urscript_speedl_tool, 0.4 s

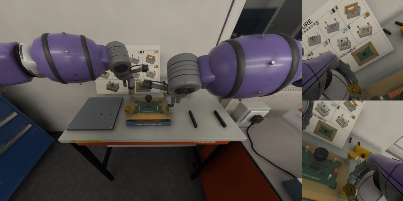R 79 296 305, -1 100 -1, 26 1 97, 19, tips 9 30 123, 24 65 125, 6 63 124, -10 40 59. L -99 295 419, 0 100 -1, 13 -1 -99, 21, tips 16 -29 124, 23 -65 125, 6 -66 125, -10 -41 61. Base. Head 0 40. Camera 407, 0 65 76, 100 0 0

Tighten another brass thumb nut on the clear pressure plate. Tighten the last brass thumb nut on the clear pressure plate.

speedl(in_tool([0.001, -0.002, -0.001, -0.01, 0.01, 1.15]), a=5) # right
rq_move(249) # right
set_thumb([-0.002, -0.022, 0.009]) # right
set_index([0.000, 0.009, 0.004]) # right
set_middle([0.001, 0.012, 0.006]) # right
set_ring([0.000, 0.002, -0.004]) # right
speedl(in_tool([0.000, 0.001, 0.000, 0.00, -0.01, 1.68]), a=5) # left
rq_move(238) # left
set_thumb([-0.002, 0.006, 0.003]) # left
set_index([0.001, 0.002, 0.000]) # left
set_middle([0.000, 0.002, 0.000]) # left
set_ring([0.000, -0.003, -0.007]) # left
set_base([0.000, 0.000, 0.000])
set_head([0.00, 0.00])
